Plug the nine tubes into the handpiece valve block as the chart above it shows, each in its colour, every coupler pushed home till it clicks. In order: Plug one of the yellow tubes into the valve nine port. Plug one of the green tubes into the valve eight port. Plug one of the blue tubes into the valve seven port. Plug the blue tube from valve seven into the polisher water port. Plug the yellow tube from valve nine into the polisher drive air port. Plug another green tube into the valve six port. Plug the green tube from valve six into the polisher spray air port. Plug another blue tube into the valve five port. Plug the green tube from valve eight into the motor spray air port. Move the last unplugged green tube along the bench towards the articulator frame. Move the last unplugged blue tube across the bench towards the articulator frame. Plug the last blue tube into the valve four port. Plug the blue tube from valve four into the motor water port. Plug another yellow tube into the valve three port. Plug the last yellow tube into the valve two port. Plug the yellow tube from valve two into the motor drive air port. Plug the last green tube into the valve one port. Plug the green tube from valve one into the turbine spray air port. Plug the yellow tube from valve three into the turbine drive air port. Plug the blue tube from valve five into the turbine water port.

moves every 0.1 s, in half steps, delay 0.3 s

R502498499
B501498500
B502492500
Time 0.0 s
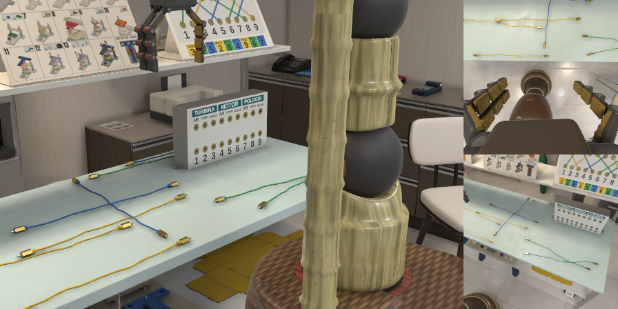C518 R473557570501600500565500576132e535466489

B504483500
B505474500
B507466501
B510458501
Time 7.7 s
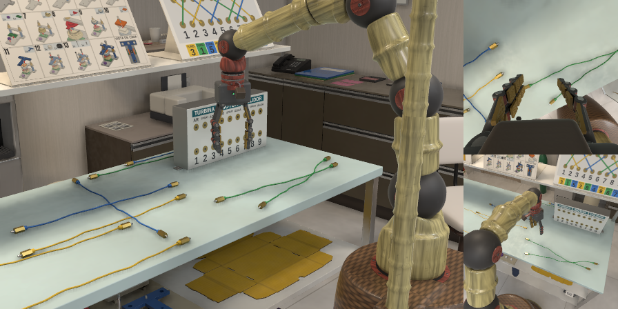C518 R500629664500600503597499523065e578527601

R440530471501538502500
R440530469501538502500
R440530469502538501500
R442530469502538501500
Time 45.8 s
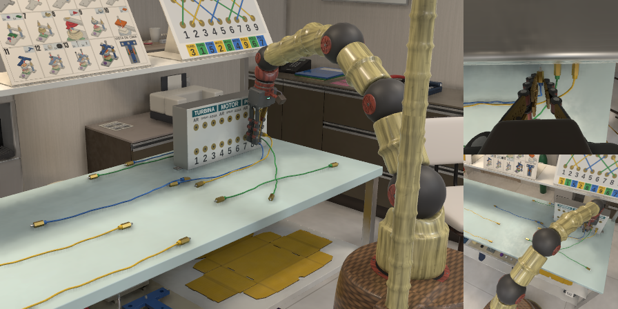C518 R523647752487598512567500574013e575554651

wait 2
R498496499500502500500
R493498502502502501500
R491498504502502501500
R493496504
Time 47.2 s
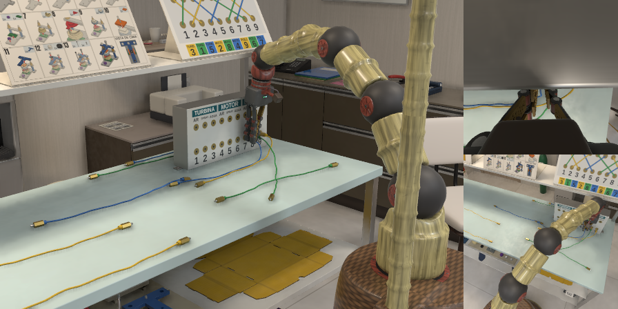C518 R520647753488599510568500573013e573557653

R492492506
R493494504
R492492506
R490492507
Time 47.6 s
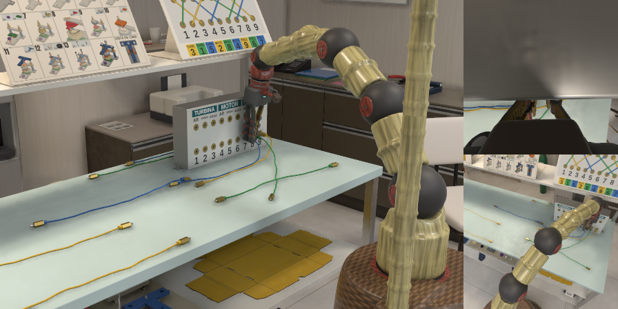C518 R520647754488599511568500573013e573558653

R489492509
R487492509
hold
hold
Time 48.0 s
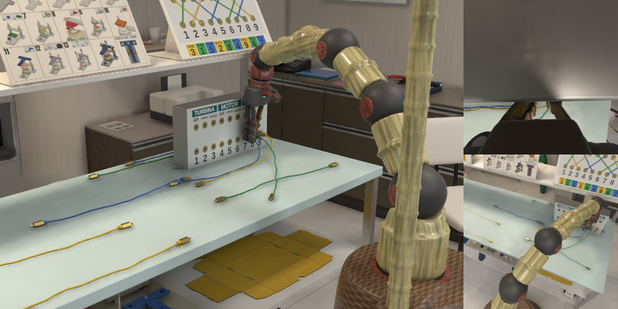C518 R520647754488599511568500573013e572558654

R496494501
R502496494
R504496493
hold
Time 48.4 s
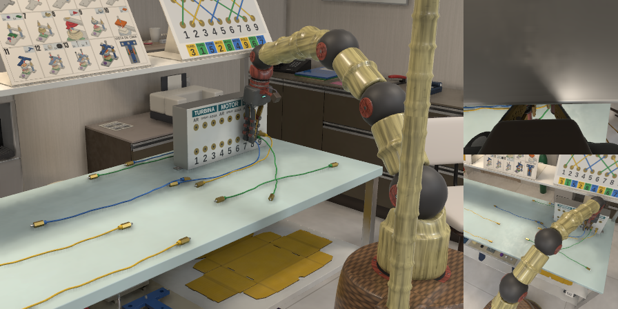C518 R520647754488599510568500573013e572559654

hold
R502494494500500500510
hold
hold
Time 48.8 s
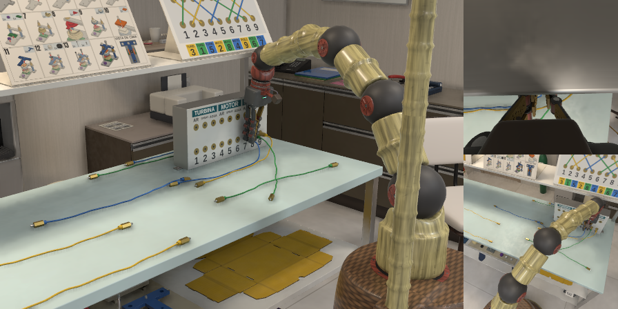C518 R520647754487598513568500573013e573556652

hold
hold
hold
R501496498
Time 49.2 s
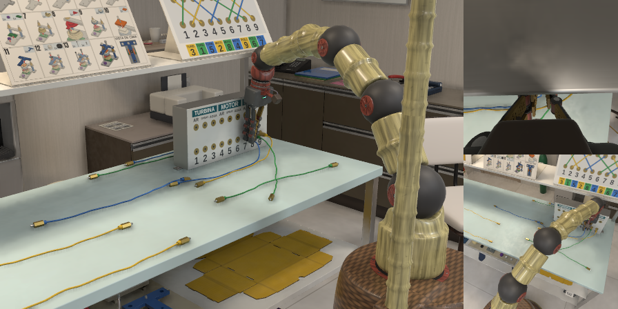C518 R520647754487598513568500573015e573556652

R501490496
R504482493
R508468486500498500500
R511458476500496500507
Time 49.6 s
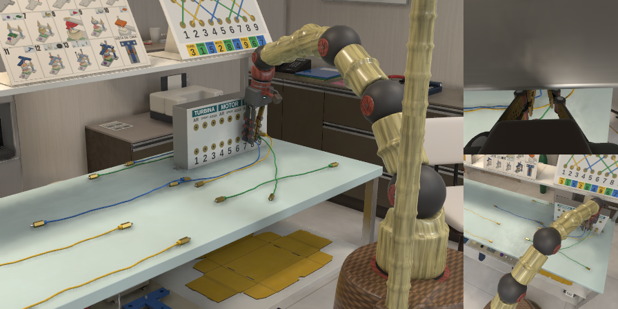C518 R520647754487598513568500573023e573556652

R503458459500490500500
R488466445499482498500
R466480435497474497500
R447490429497466497500
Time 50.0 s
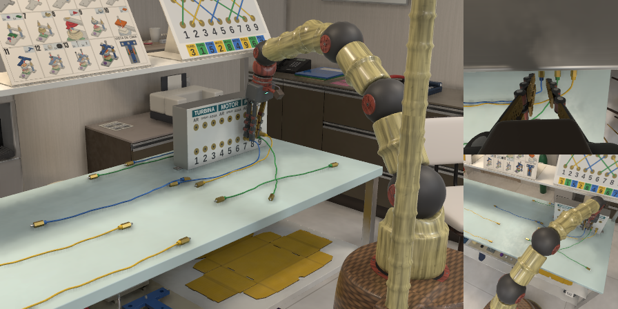C518 R521641751486598512567500575023e575551647

R438500425497462497500
R435502422497460495500
R435504422499460496500
R434504423499460496500
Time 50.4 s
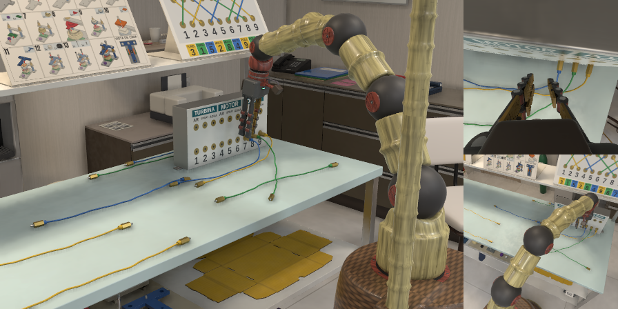C518 R515638739486599509553500585030e574548642

R437506422497462497500
R436508424497462497500
R436508424499460496500
R434508423501460496500
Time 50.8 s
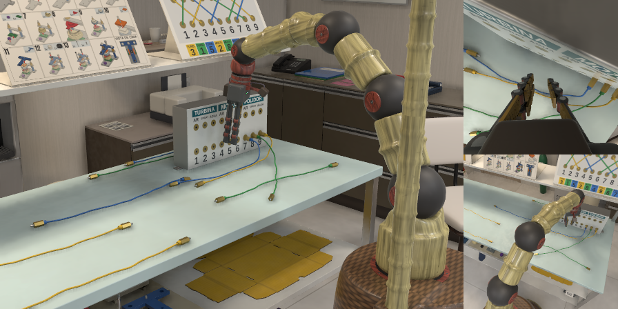C518 R500640722488599504524499597030e567546635

R434510423501460496500
R436510424499460498500
R436510424499460498500
R438510426499462496500
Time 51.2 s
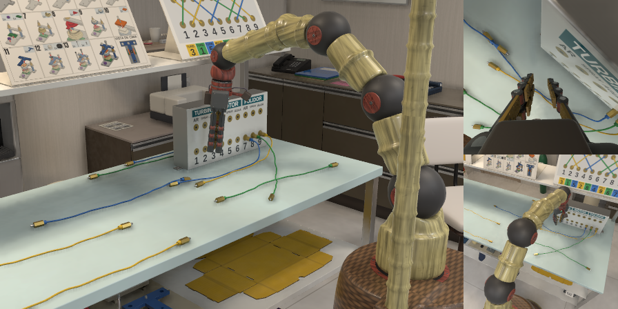C518 R486642707491600501496499600030e560546630

R438508425501462496500
R436508426501460498500
R436506426501460498500
R438508426501460496500
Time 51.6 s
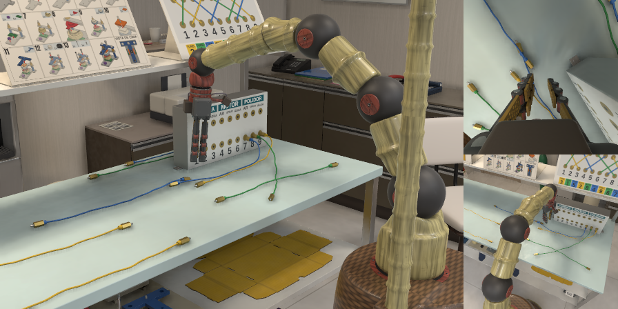C518 R473645691495600498468500595030e553548625

R441510429503460497500
R446512435502462499500
R460516449502466499500
R472522465502468499500
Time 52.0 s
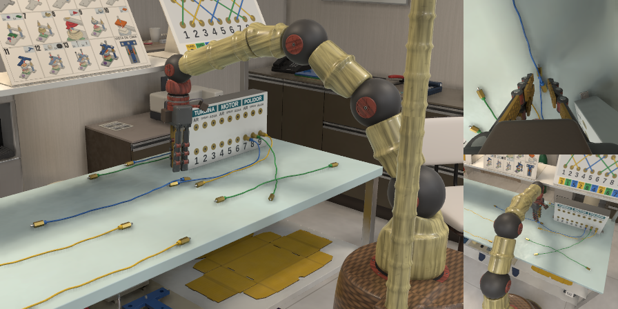C518 R459647676498600498442500582030e544551619

R486520484502476501500
R496514493500486500500
R504506499500494500500
hold
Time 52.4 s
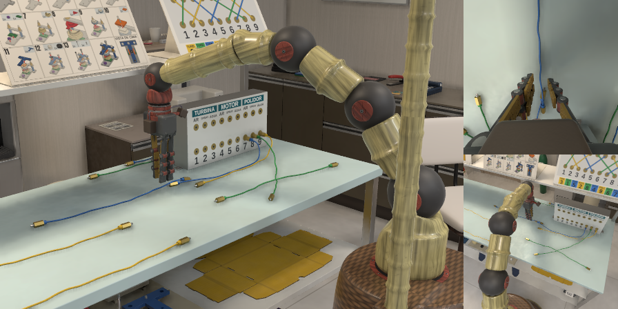C518 R451651667500600500426500567030e540553617

hold
R502496501499500502500
hold
hold
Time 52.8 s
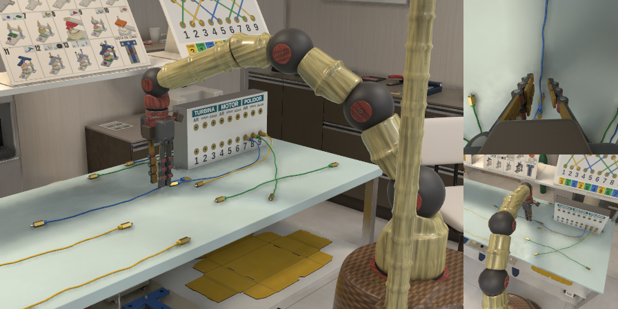C518 R451653666500600500422500562030e539554616

hold
hold
R504496501
R505496504
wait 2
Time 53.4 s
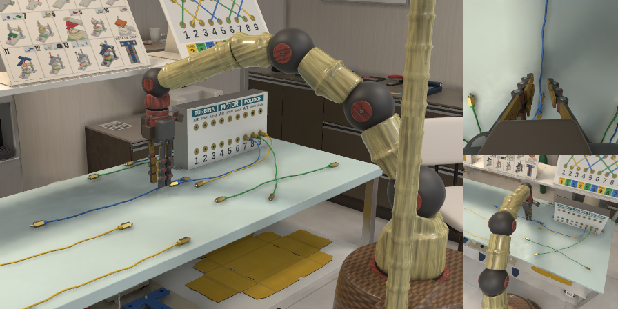C518 R450653666500600500422500562030e539554617

hold
R502504499500504500488
R504510499500508500500
R504518499498510499500
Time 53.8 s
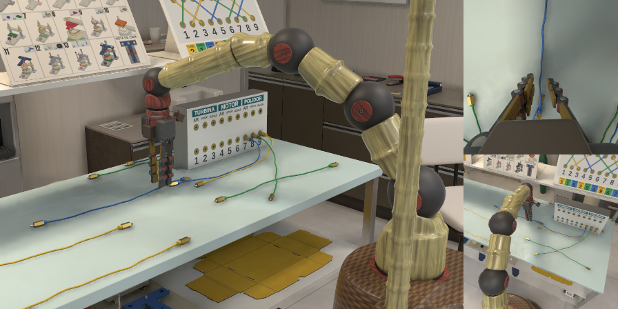C518 R451653667499600500422500562030e539554617

R504520499498508499500
R504518499
R504510499
R502502501
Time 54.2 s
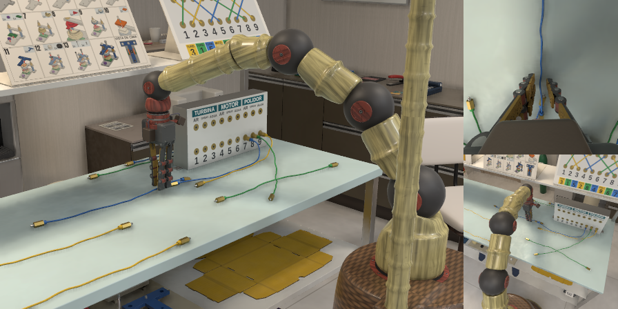C518 R451657667500600499425500567018e538555617

R502498501
R502498501502500501482
hold
R502498499500500500500
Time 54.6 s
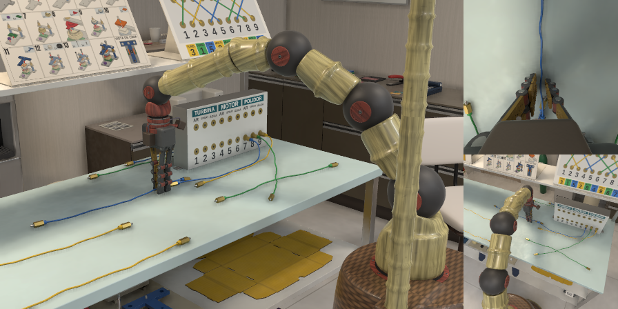C518 R451659667500600499426501567018e538556618

hold
hold
hold
R504496501
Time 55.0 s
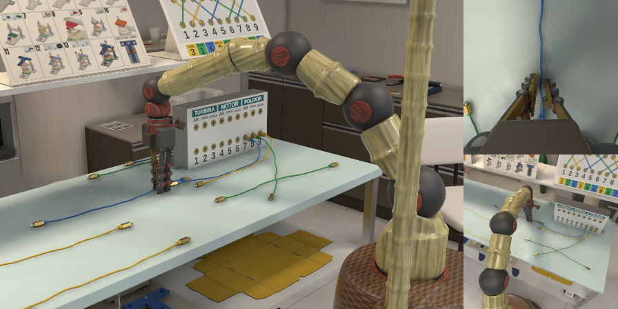C518 R451659667500600500426500567016e538556617

hold
hold
hold
hold
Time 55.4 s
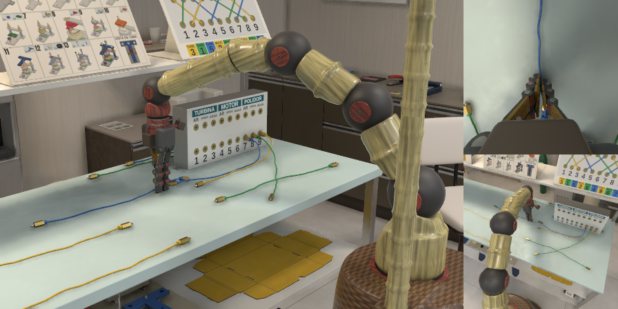C518 R451659667500600500426500567003e538556617

hold
R502488499
R504476499
R505458497
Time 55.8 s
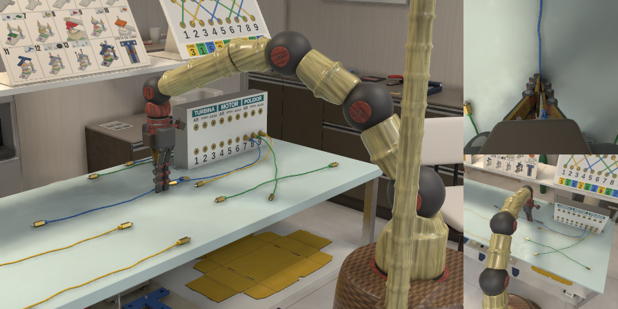C518 R451659667500600500426500567001e538556617

R508446494
R516440486500504500500
R527442478500512500500
R541458464500520500500
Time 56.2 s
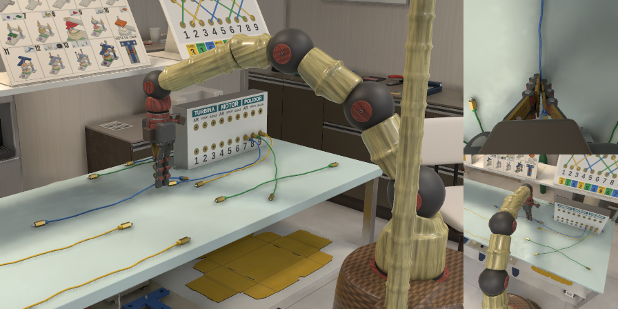C518 R451654666500600500426500567001e539554617

R551478452498528499500
R552506448498532499500
R545524452498532499500
R531542465499524498500
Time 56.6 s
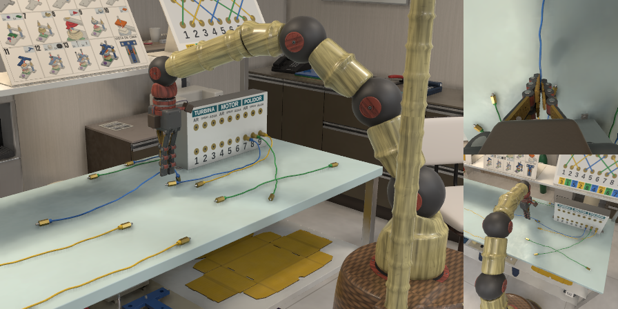C518 R457644660500600500433499574001e545547612

R513548477501514498500
R501546488500506500500
R496538493
R497524497
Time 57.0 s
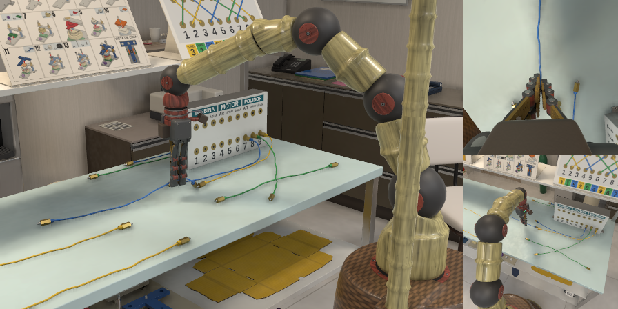C518 R465650652500600500449500586001e552542607

R499514498
R502504499500500500500
hold
R502496501
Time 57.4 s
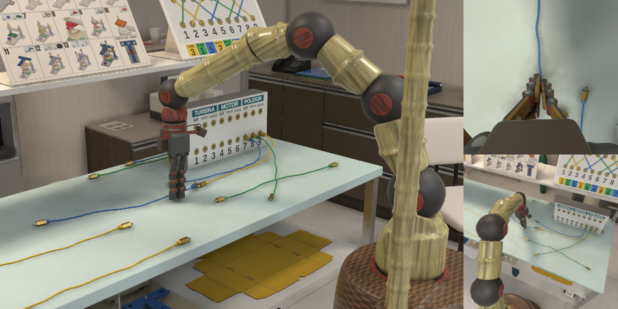C518 R464659650500600500450500587001e549544607

hold
hold
hold
hold
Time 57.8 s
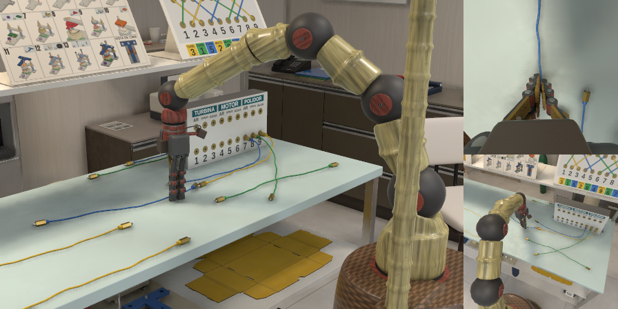C518 R464659650500600500450500587001e549544608

hold
R504494501500500500521
R502492501
Re493496504
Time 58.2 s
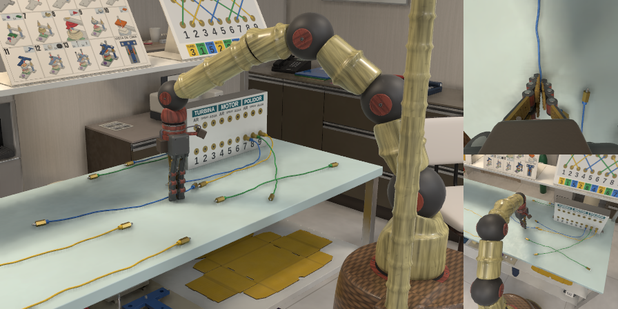C518 R464659650500600500450500587001e549544608

hold
hold
hold
R504496499
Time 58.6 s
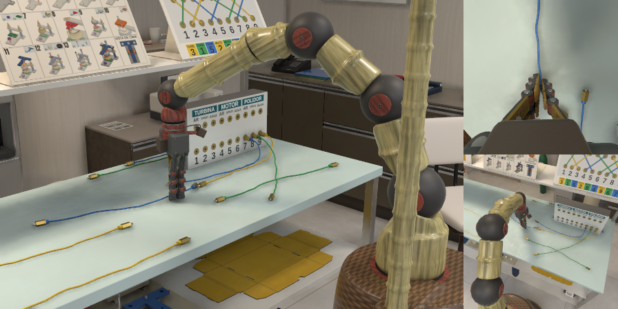C518 R464658650500600500450500587005e549544608

hold
hold
hold
R502490501
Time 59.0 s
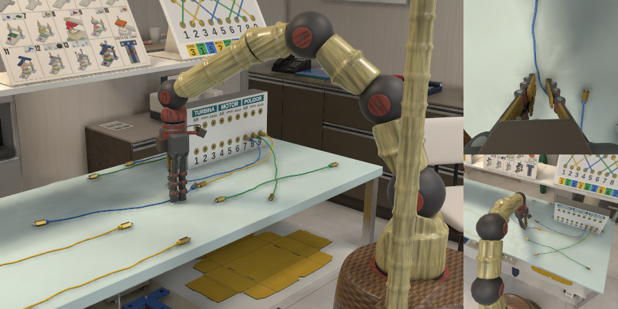C518 R464658650500600500450500587023e549544608

R503482503499500502521
R502470515
R502462532499502502500
R500462558497502503500
R500466581496502505500
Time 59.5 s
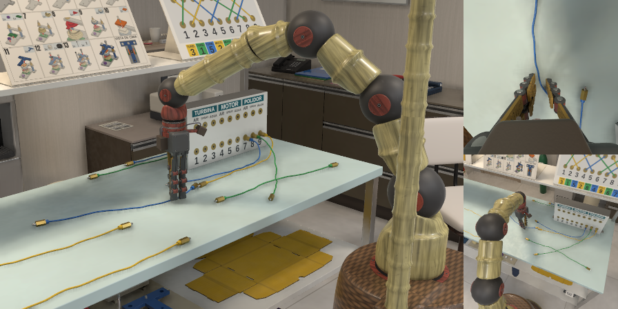C518 R464656651500600500450500587023e550543608

R500478596496502507500
R500488596498504508500
R500502581498504508500
R501510556498502508500
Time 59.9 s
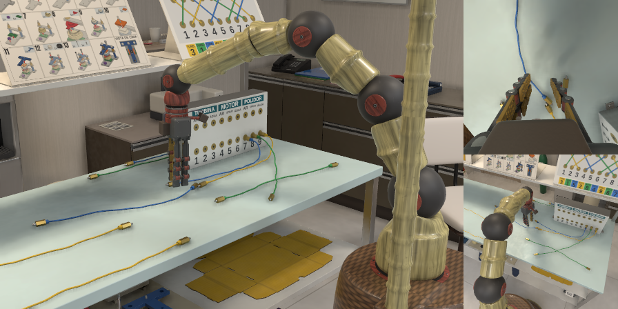C518 R463649666497600497451501587044e550545615

R502514532
R503512513501502504500
hold
hold
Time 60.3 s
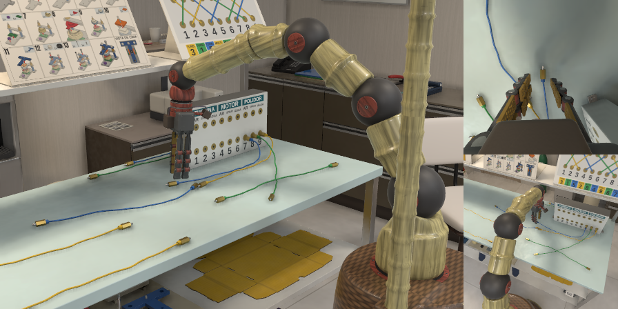C518 R463651679492600495453501588044e549549621

hold
R502504499500500500481
R502510499498502499500
R502516499
